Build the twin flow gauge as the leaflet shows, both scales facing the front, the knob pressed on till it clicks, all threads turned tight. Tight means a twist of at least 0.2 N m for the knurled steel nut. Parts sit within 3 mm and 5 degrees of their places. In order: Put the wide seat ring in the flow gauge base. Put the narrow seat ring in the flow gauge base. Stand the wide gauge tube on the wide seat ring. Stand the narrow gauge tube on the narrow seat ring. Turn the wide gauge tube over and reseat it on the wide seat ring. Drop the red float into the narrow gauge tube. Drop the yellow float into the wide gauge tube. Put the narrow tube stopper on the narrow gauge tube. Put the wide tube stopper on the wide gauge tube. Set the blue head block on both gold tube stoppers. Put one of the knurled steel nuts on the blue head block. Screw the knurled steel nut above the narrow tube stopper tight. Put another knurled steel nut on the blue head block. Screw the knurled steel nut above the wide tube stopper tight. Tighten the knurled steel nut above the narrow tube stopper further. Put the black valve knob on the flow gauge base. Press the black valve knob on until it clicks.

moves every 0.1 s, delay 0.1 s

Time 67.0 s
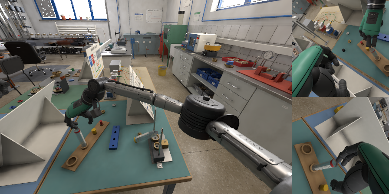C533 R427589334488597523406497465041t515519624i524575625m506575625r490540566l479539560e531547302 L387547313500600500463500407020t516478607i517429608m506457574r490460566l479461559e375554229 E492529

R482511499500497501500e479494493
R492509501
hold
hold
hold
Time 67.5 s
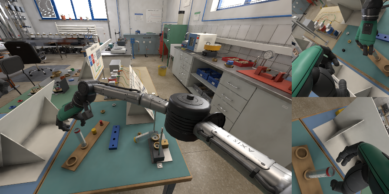C533 R422592333487597522407496462041t515519624i524575625m506575625r490540566l479539560e525545299 L387547313500600500463500407020t516478607i517429608m506457574r490460566l479461559e375554229 E492529

R499508500501501500500t500501500i500498500m500498500
R498517501t500503500
R499520501t501509499i500495499m500496499r500500499l500501498
R500516500t500501500i500499500m500499500r500500501l500501500
R500509500t501507499i500496499m500496499r500500499l500500499
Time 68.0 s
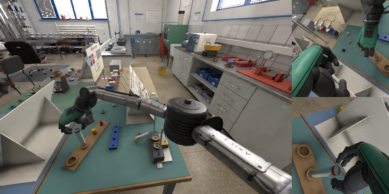C533 R421599334487596523407497463032t515524624i524571625m506572625r490540565l479539559e524549299 L387547313500600500463500407020t516478607i517429608m506457574r490460566l479461559e375554229 E492529

Rt500498500i500501500m501500500r500500501l500500501
hold
Rt499496501
Rt500501501i500498501m500498501
Rt500507500i500492500m500492500
Rt500512500i500489500m500488500
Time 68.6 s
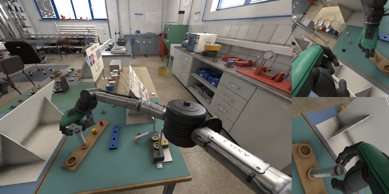C533 R421600334487596523407497463033t515523624i524571625m507570625r490540566l479539560e524549298 L387547313500600500463500407020t516478607i517429608m506457574r490460566l479461559e375554229 E492529

Rt500512500i500488500m500489500
Rt500504499i500498499m499499499r500500499l500500499
Rt501510496i499496498m499499498r500500497l500500497
Rt502518493i498493496m499495496l501500497
Ri498491497r500500497
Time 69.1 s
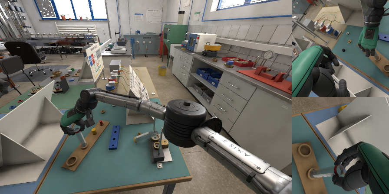C533 R421600334487596523407497463017t515531624i524565625m506562624r490540564l478539558e524549298 L387547313500600500463500407020t516478607i517429608m506457574r490460566l479461559e375554229 E492529

R501498499t502516495i498488497m500493498r500500497l501501498
R502488499l501501498
R506479500i498487496r500500497l500500498
R521478499500502500500t503516495i498488496r500500497l500500498
R537483498500503500500e545488517
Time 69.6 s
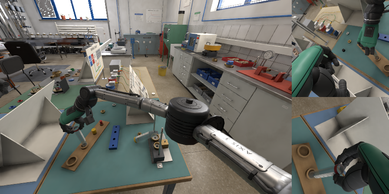C533 R423594334487596523407497463015t514532623i524564625m506560624r490540560l479540555e530546301 L387547313500600500463500407020t516478607i517429608m506457574r490460566l479461559e375554230 E492529

R549488498500504500500m500495498r500501497l500501498
R554491497499504500500
R556493496499504499500
R555493496499504499500r500501499l500501498
R555494496499504499500e555494495
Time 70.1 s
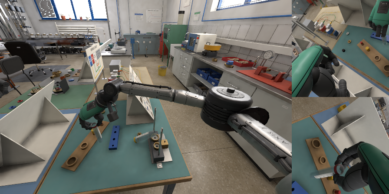C533 R450588332489596525404497471015t515532624i524564625m506560624r490541557l478541552e561543306 L387547313500600500463500407020t516478607i517429608m506457574r490460566l479461559e375554229 E492529

R555494496499504499500e553493491
R555493496499504500500m500496498r499501499e553495486
R555493497499504500500e551498482
R556493497499504499500e548497479
R555493497499504499500e547497475
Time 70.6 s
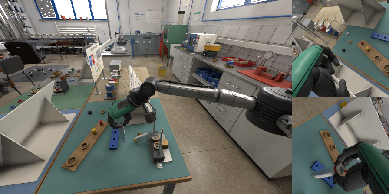C533 R480585330491596526403496478015t515532624i524564625m506560624r490542556l478542551e589541298 L387547313500600500463500407020t516478607i517429608m506457574r490460566l479461559e375554229 E492529

R554493497499504499500e543497472
R553493497499504499500e539497470
R548494497499503499500e535497470
R542496497499503500500
R530502499
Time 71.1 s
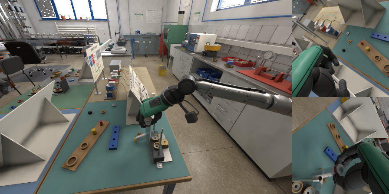C533 R507581329493596526401497485015t515532624i524564625m506560624r490542556l478542551e609540282 L387547313500600500463500407020t516478607i517429608m506457574r490460566l479461559e374554230 E492529

R519508500500501499500
R509507499
hold
hold
hold
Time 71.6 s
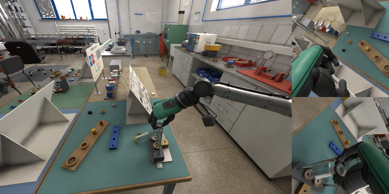C533 R514584328494596526401497486015t515532624i524564625m506560624r490542556l478542551e612540278 L387547313500600500463500407020t516478607i517429608m506457574r490460566l479461559e375554229 E492529

R501500501499501500500
hold
R500501500498501500500
R500501500498501500500
R500501501499501501500
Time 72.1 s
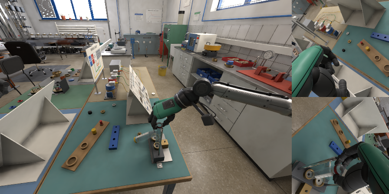C533 R514584328494597523401497488015t515532624i524564625m506560624r490542556l478542551e612540278 L387547313500600500463500407020t516478607i517429608m506457574r490460566l479461559e375554229 E492529

R500501501499501501500i498487496m500497499r500501500
R500501500498502500500
R500501500
R500501501499501500500
R501501501499501501500
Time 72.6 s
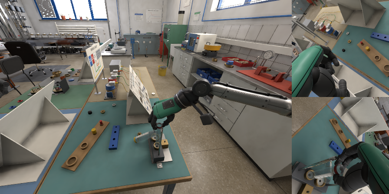C533 R514585329494598521401496490015t515532624i524564625m506560624r490543556l478542551e612541279 L387547313500600500463500407020t516478607i517429608m506457574r490460566l479461559e375554229 E492529

R501501500498501501500
R501501500
R500502501499501500500
R500502501498501500500
R500503500
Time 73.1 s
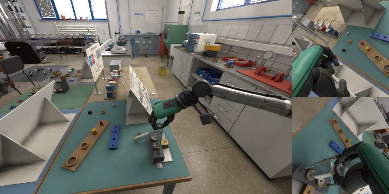C533 R515586329494598518400495492015t515532624i524564625m506560624r490543556l478542551e611541279 L387547313500600500463500407020t516478607i517429608m506457574r490460566l479461559e375554229 E492529

R500504499
R500505499500501500500
R500505500
R500505500
R500500500
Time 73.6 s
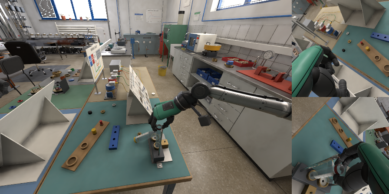C533 R515588329493598518400495493015t514532623i524564625m506560624r490543556l478542551e611542279 L387547313500600500463500407020t516478607i517429608m506457574r490460566l479461559e375554230 E492529

Rt505516495i497486495
hold
hold
hold
hold
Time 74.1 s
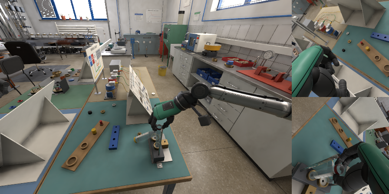C533 R515588329494598518400495493015t515532624i523564625m506560624r490543556l478542551e611542279 L387547313500600500463500407020t516478607i517429608m506457574r490460566l479461559e375554230 E492529

R500500500
R500500501
R499500501
R498501501
R499503501
R500504500
R500500500
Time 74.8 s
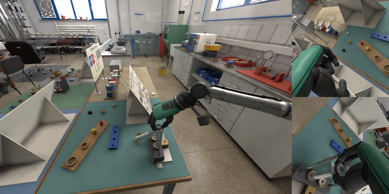C533 R514588329494598518400495493015t515532624i523564625m506560624r490543556l478542551e611542279 L387547313500600500463500407020t516478607i517429608m506457574r490460566l479461559e375554229 E492529

hold
hold
hold
Rt502517494m500498499
hold
